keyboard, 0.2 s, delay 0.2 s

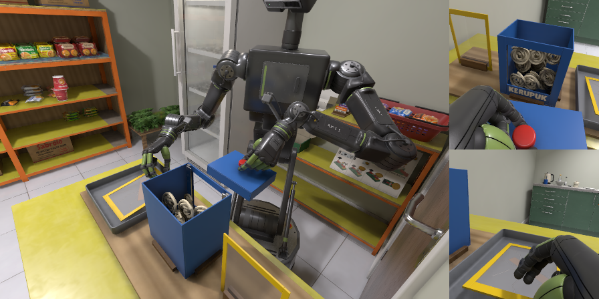R -196 470 603, 19 76 -62, -69 -35 -64, 27, tips 14 24 124, 24 66 125, 7 67 125, -10 41 63, -22 40 57. L 74 390 568, -62 77 15, 22 -1 97, 9, tips 15 -31 124, 15 -65 125, 7 -45 63, -10 -43 56, -22 -42 51. Base. Camera 1360, 3 51 86, 100 -5 0

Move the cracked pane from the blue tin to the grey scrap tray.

R> a8 f2 s7 i1 l1 z14 thumb 0 -4 0 index 0 5 0 middle 1 5 0 ring 0 0 1 little 0 0 1 L> x9
